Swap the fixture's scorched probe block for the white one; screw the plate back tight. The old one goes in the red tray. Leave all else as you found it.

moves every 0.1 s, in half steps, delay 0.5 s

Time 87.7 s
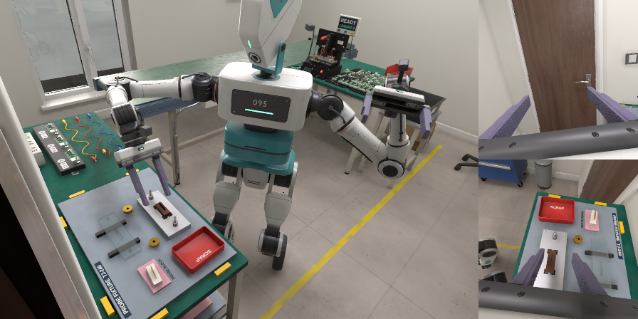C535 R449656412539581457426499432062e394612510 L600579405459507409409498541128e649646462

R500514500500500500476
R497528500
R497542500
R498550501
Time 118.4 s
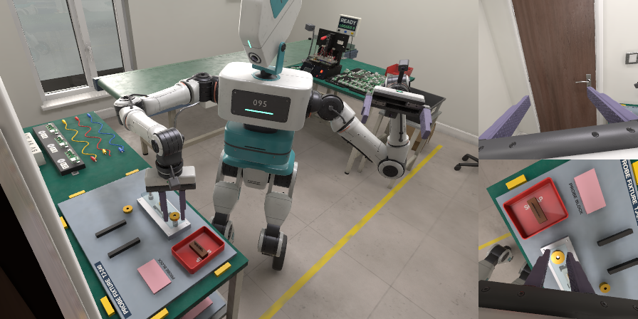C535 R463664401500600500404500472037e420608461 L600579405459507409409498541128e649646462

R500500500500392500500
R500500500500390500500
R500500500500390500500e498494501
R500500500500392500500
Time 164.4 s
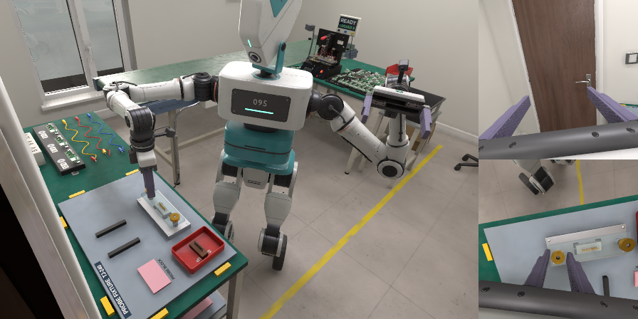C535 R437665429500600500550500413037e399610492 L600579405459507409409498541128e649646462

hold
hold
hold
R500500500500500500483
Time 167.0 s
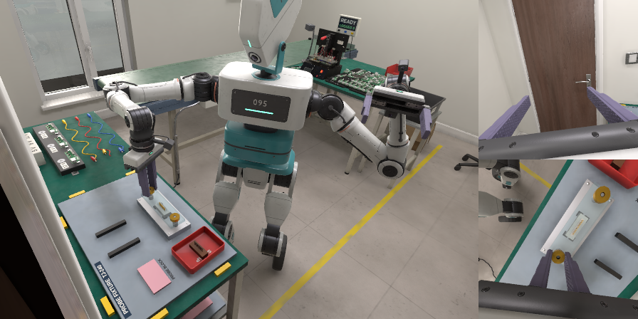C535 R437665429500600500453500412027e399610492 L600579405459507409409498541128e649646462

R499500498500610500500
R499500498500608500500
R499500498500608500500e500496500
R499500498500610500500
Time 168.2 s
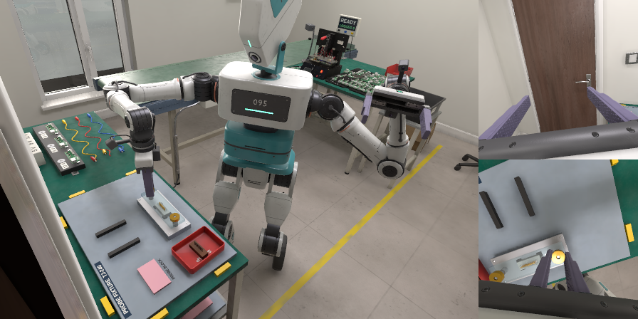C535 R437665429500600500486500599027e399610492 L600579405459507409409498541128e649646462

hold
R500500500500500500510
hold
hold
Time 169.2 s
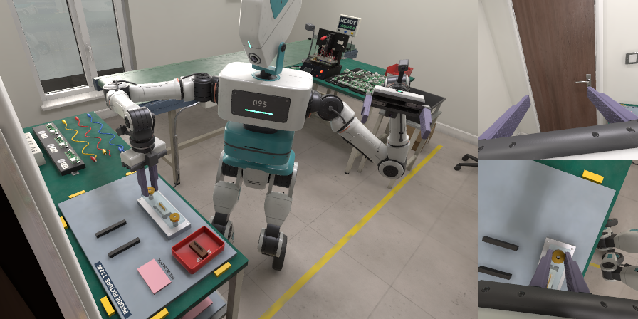C535 R437665429500600500562500579031e399609492 L600579405459507409409498541128e649646462

R500500500500396500500
R500500500500392500500
R500500500498390501500
R500500500498390501500e498496504
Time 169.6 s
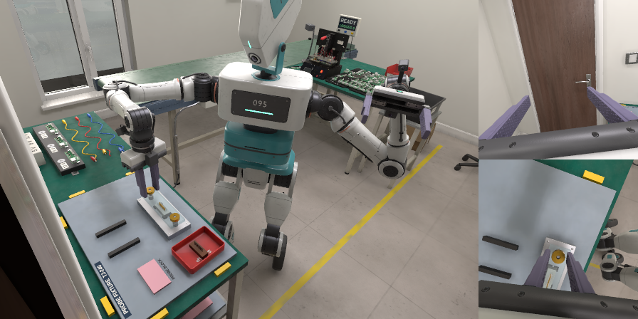C535 R437665429500600500560500580037e399609492 L600579405459507409409498541128e649646462

R500500500500390500500
R499500498500392500500
R500502500500392500500
R500500500500390500500
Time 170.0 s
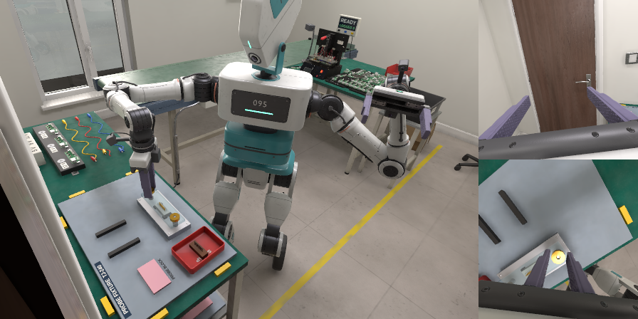C535 R437665429500600501490500599037e399610492 L600579405459507409409498541128e649646462

R500500500500390500500
R500500500500392500500e500496500
R500500500500392500500
R500500500500390500500
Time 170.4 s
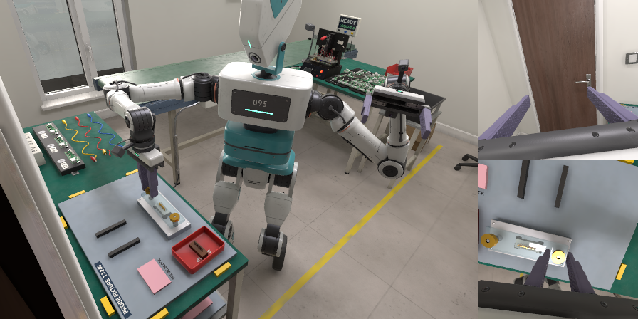C535 R437665429500600500419500559037e399610492 L600579405459507409409498541128e649646462

R500500500500390500500
R500500500500390500500
R500500500500392500500e500498500
R500500500500392500500
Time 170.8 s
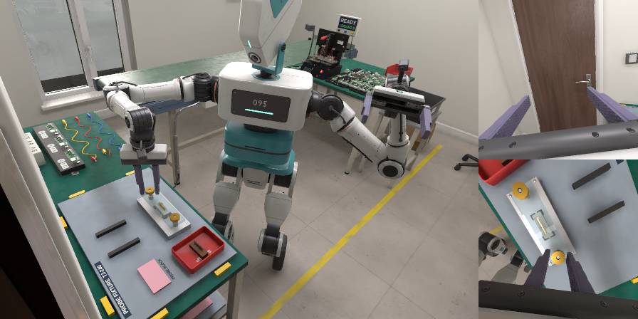C535 R437665429500600500402500479037e399610492 L600579405459507409409498541128e649646462

R500500500500390500500
R498500501500390500500
R500500500500392500500
R500500500501392502500e500494497
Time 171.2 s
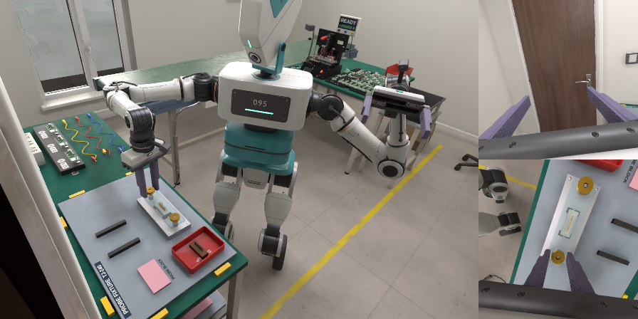C535 R437665429500600500450500413037e399610492 L600579405459507409409498541128e649646462

R500500500501390502500
R500500500500390500500
R500500500500392500500
R500500500500398500500
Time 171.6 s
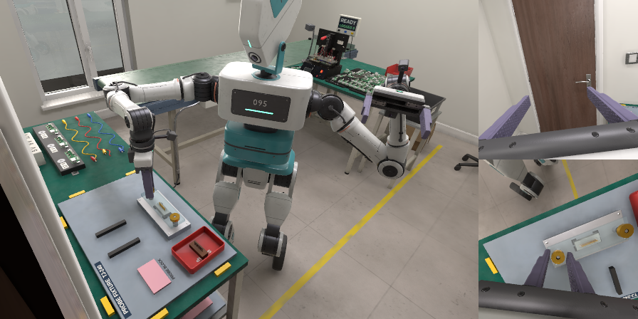C535 R437665429500600500531499405037e399610492 L600579405459507409409498541128e649646462

R500500500500436500500
R500500500
R500500500500498500500
hold
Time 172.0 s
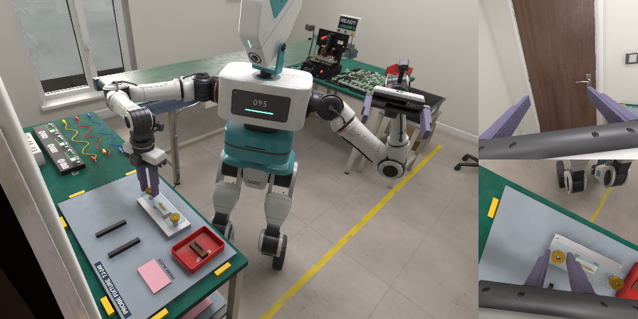C535 R437665429500600500591500460037e399610492 L600579405459507409409498541128e649646462

R500500500500500500483
hold
hold
hold
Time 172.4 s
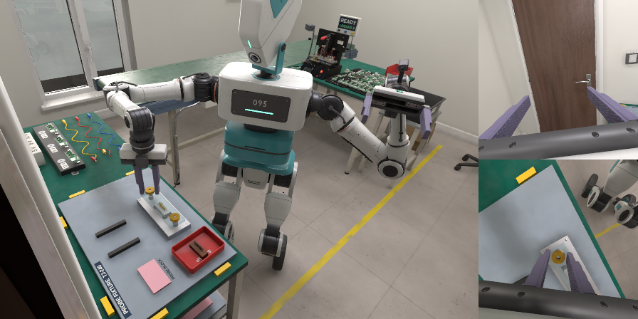C535 R437665429500600500600500507037e399610492 L600579405459507409409498541128e649646462

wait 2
R500500500500508500500
R500500500500548500490
R500500500500588500500e500496500
R500500500500604500500
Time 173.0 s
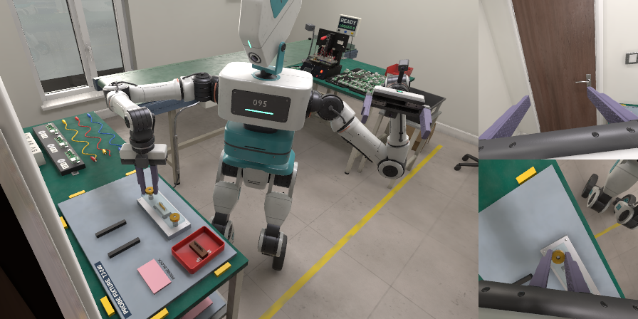C535 R437665429500600500600500507027e399610492 L600579405459507409409498541128e649646462

R500500500500608500500
R500500500500610500500
R500500500500610500500
R500500500500610500500e498492501
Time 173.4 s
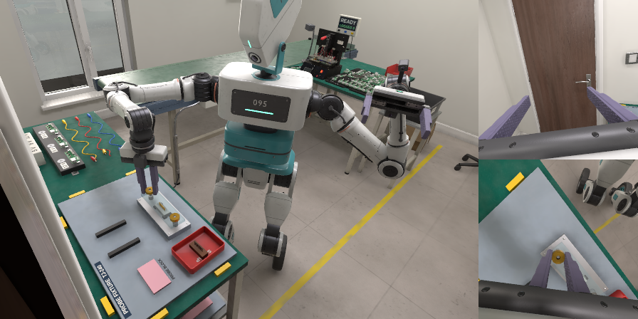C535 R437665429500600500598500482027e399610492 L600579405459507409409498541128e649646462

R500500500500610500500
R500500500500608500500
R500500500500608500500
R500500500500610500500
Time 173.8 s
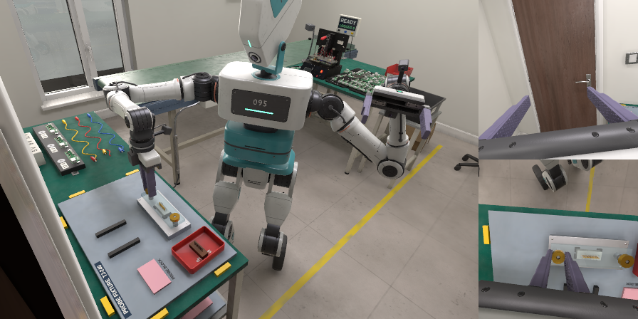C535 R437665429500600500553500415027e399610492 L600579405459507409409498541128e649646462

R500500500500610500500
R500500500500610500500
R500500500500610500500
R500500500500608500500e500496500
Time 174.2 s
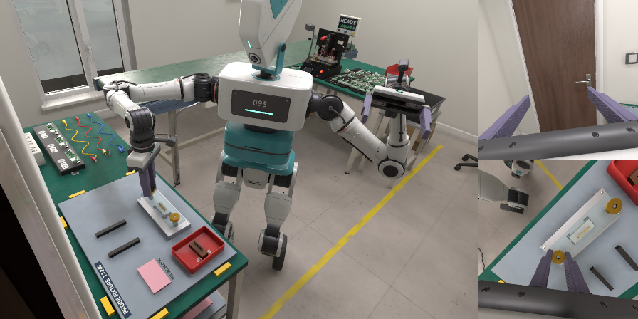C535 R437665429500600500473500404027e399609492 L600579405459507409409498541128e649646462

R500500500500608500500
R500500500500610500500
R500500500500610500500
R500500500500610500500
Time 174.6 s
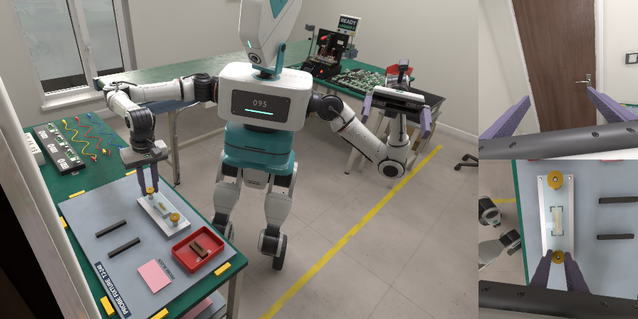C535 R437665429500600500410500456027e399610492 L600579405459507409409498541128e649646462

R500500500500610500500e498492501
R500500500500608500500
R500500500500608500500
R500500500500610500500
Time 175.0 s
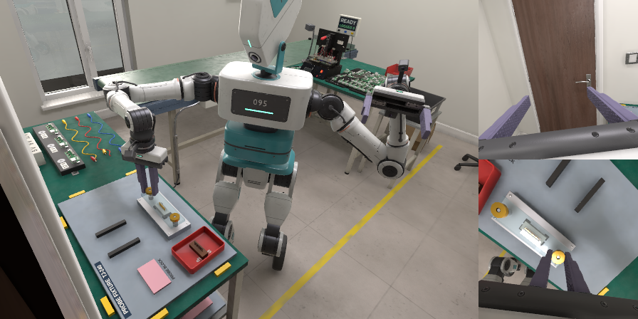C535 R437665429500600500407500537027e399610492 L600579405459507409409498541128e649646462

R500500500500610500500
R500500500500610500500
R500500500500602500500
R500500500500562500500
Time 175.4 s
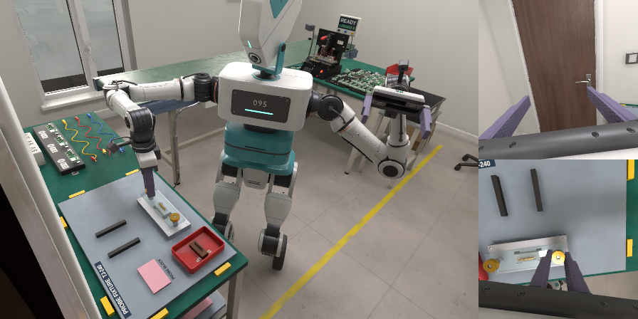C535 R437665429500600500465500594027e399609492 L600579405459507409409498541128e649646462

R500500500500520500500
hold
hold
R500500500500500500510
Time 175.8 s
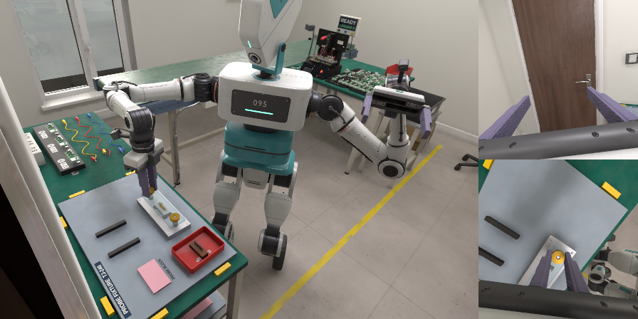C535 R437665429500600500546500589027e399610492 L600579405459507409409498541128e649646462

hold
hold
hold
R500500500500476500500
R500500500500432500500
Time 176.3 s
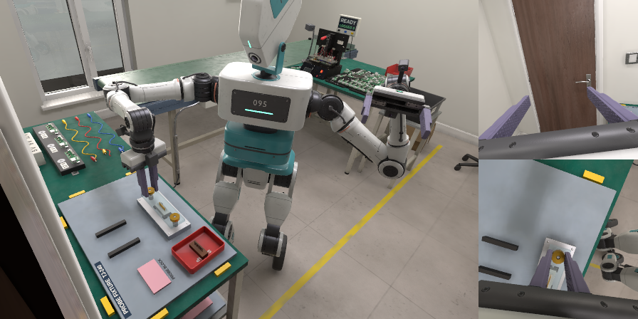C535 R437665429500600500561500579027e399610492 L600579405459507409409498541128e649646462

R500500500500404500500e500496500
R500500500500396500500
R500500500500394500500
R500500500500392500500
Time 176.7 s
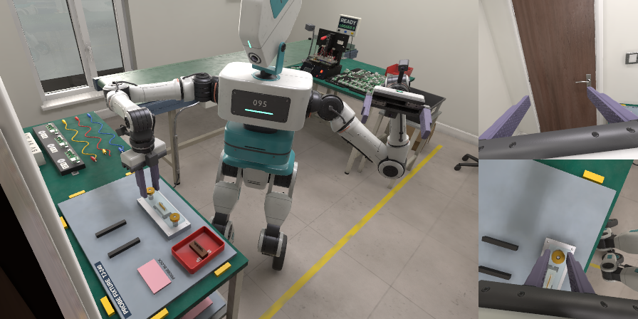C535 R437665429500600500559500581037e399610492 L600579405459507409409498541128e649646462

R500500500500392500500
R500500500500394500500
R500500500499394498500e498496504
R500500500499394498500
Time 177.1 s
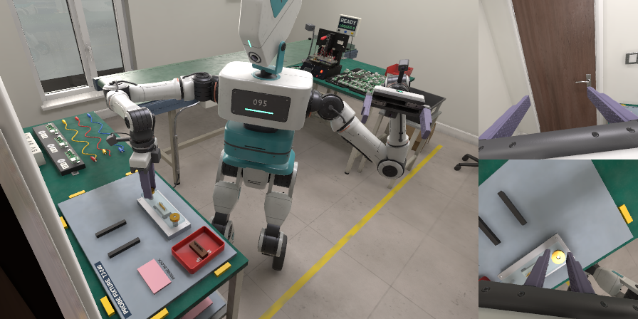C535 R437665429500600500492500600037e399609492 L600579405459507409409498541128e649646462

R500500500500394500500
R500500500500394500500
R500500500500394500500
R500500500500394500500
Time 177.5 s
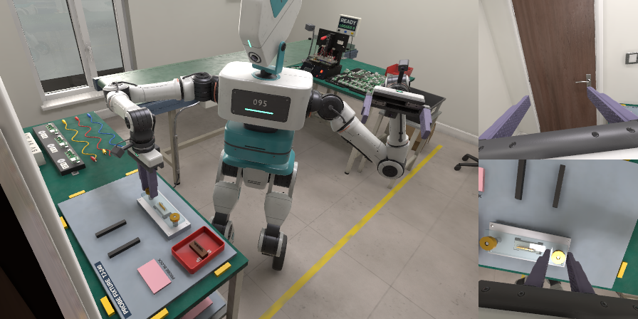C535 R437665429500600500421500562037e399610492 L600579405459507409409498541128e649646462

R500500500500394500500e498492501
R500500500500394500500
R500500500500394500500
R500500500500394500500
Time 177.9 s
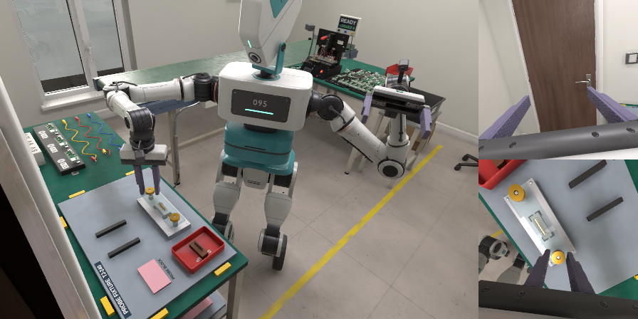C535 R437665429500600500401500485037e399610492 L600579405459507409409498541128e649646462

R500500500500392500500
R500500500500392500500
R500500500500418500500
R500500500500462500500
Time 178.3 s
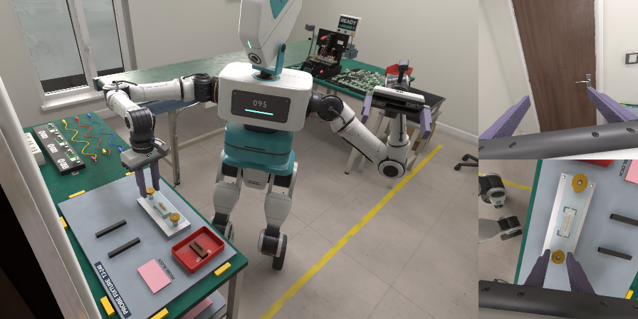C535 R437665429500600500443500418037e399609492 L600579405459507409409498541128e649646462

hold
hold
R500500500500500500483
hold
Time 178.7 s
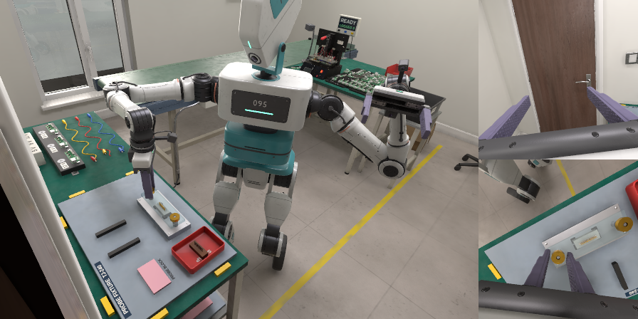C535 R437665429500600500519500402037e399610492 L600579405459507409409498541128e649646462

hold
hold
hold
hold
R500500500500508500500
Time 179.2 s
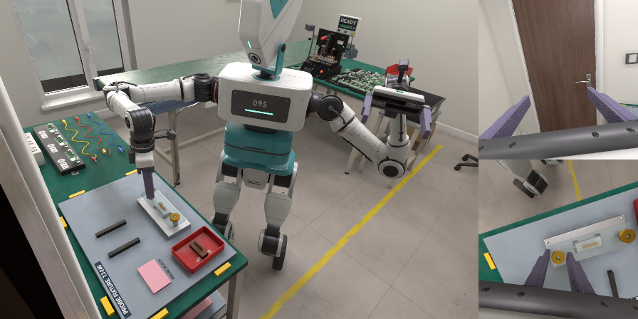C535 R437665429500600500528500404037e399610492 L600579405459507409409498541128e649646462

R500500500500544500500
R500500500500582500500
R500500500500598500490e500496500
R500500500500600500500
R500500500500600500500
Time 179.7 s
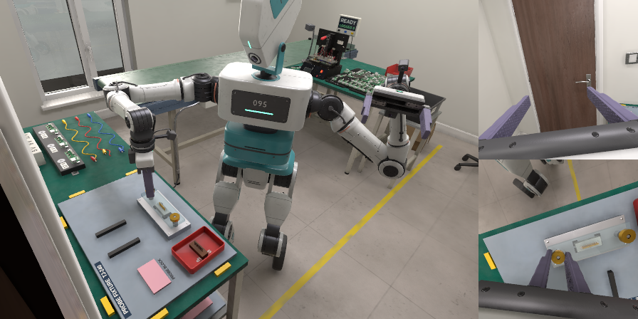C535 R437665429500600500528500404028e399610492 L600579405459507409409498541128e649646462

R500500500500602500500
R500500500500602500500
R500500500500600500500e498492501
R500500500500600500500
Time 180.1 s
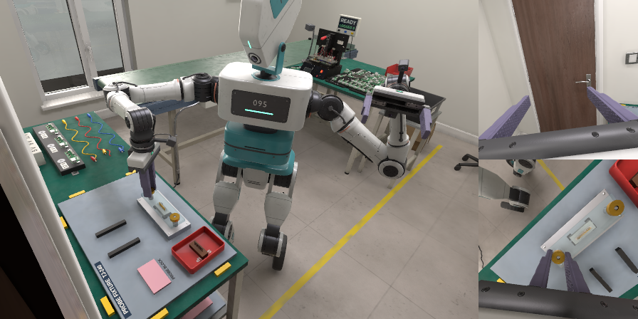C535 R437665429500600500477500403027e399610492 L600579405459507409409498541128e649646462

R500500500500602500500
R500500500500602500500
R500500500500600500500
R500500500500600500500
